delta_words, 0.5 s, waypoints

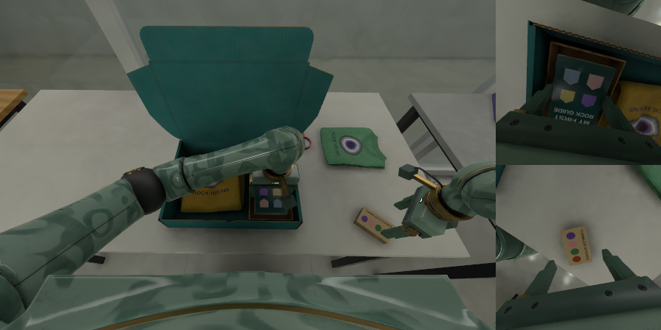R 374 482 144, -7 99 7, 66 -1 75, 86. L 65 503 229, 0 100 0, -100 0 0, 90. Base. Head 0 57. Camera 564, 0 84 54, 100 0 0

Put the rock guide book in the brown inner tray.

R right 0 L left 1 down 11 near 3 tipaway 0 close 4 B500500500 E500499
